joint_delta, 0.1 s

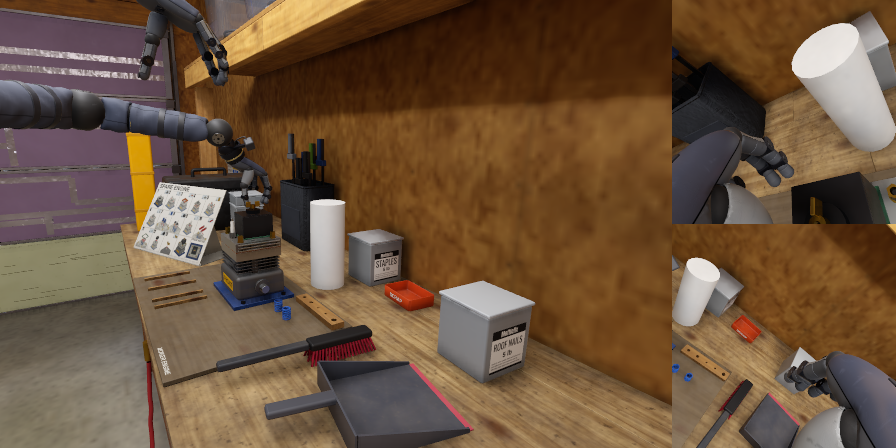R joints 126 8 -83 97 -90 97 -90, 435 73 573, 0 0 -100, 100 0 0, 96, tips 15 -12 123, 21 106 124, 4 106 125, -13 107 122, -28 104 102. L joints 91 53 -102 68 69 -52 46, 689 443 285, 0 1 -100, -94 -34 0, 50, tips 15 -14 124, 24 -79 126, 6 -79 125, -10 -40 66, -22 -39 60. Torso joints 889. Base. Camera 290 -642 482, 52 82 -23, 85 -53 1

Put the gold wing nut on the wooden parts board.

L502503500530482487531500t500500500i500500500m500499500r500500499l501500500 B500500500
